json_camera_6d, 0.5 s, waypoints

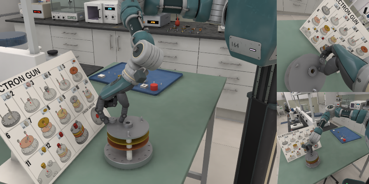R -76 82 809, 2 92 40, -100 1 3, 31, tips 15 24 124, 24 69 125, 6 70 125, -10 41 64, -22 40 58. Base. Camera 523, -1 -91 -41
{"arm": {"position": [-0.076, 0.082, 0.809], "rotation": [-0.026, 0.400, -0.916, -0.999, 0.007, 0.032], "gripper": 0.031, "thumb": [0.015, 0.024, 0.124], "index": [0.024, 0.069, 0.125], "middle": [0.006, 0.070, 0.125], "ring": [-0.010, 0.041, 0.064], "little": [-0.022, 0.040, 0.058]}, "base": [0.000, 0.000, 0.000]}

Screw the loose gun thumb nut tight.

{"arm": {"position": [-0.076, 0.082, 0.810], "rotation": [0.814, 0.220, -0.538, -0.581, 0.341, -0.739], "gripper": 0.031, "thumb": [0.015, 0.023, 0.124], "index": [0.024, 0.070, 0.126], "middle": [0.006, 0.070, 0.125], "ring": [-0.010, 0.040, 0.066], "little": [-0.022, 0.039, 0.060]}, "base": [0.000, 0.000, 0.000]}
